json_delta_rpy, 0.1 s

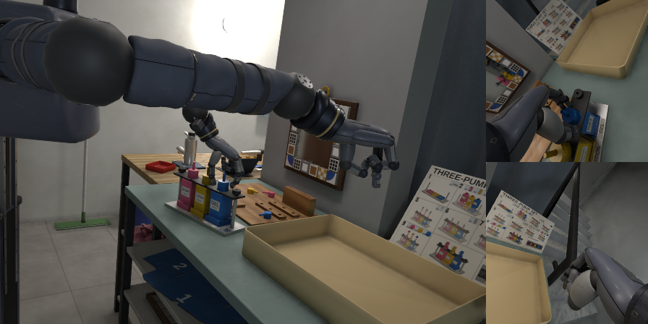R 688 -330 298, 43 1 -90, 90 -1 43, 0, tips 21 44 80, 18 47 124, 6 44 75, -10 40 66, -22 39 60. L 467 145 136, -1 -1 -100, -100 8 1, 39, tips 15 -20 125, 24 -74 125, 6 -74 125, -10 -41 63, -22 -40 56. Base. Camera 357 -963 456, 14 97 -22, 99 -11 12

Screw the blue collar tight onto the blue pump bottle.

{"left": {"position": {"x": 0.2, "y": 0.1, "z": 0.6}, "rotation": {"roll": -0.2, "pitch": 0.0, "yaw": 11.0}, "grip": 0.40, "little": {"little_x": -0.3, "little_y": -0.3, "little_z": 1.2}}}
